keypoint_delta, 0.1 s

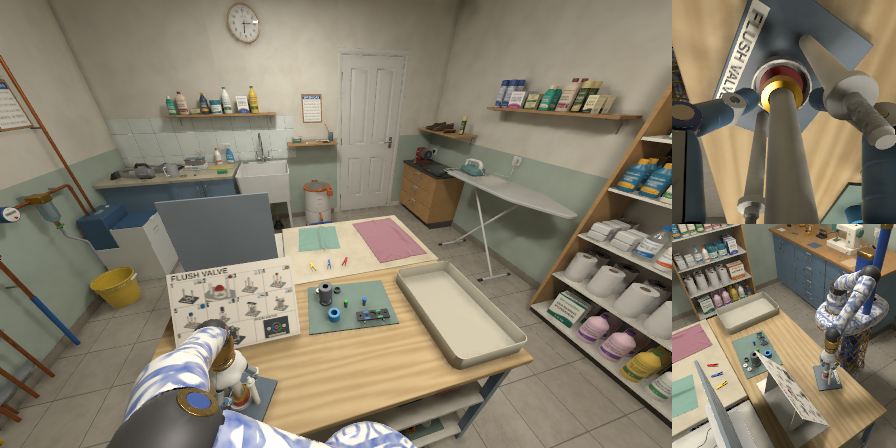R -281 721 315, -1 100 5, 20 -5 98, 48, tips 0 -32 146, 28 16 147, -28 16 146. Base. Camera 1624, 0 51 86, 100 0 0

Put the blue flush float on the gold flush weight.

R500467500499501496501500504t500500500i500500500m500500500 B500500500
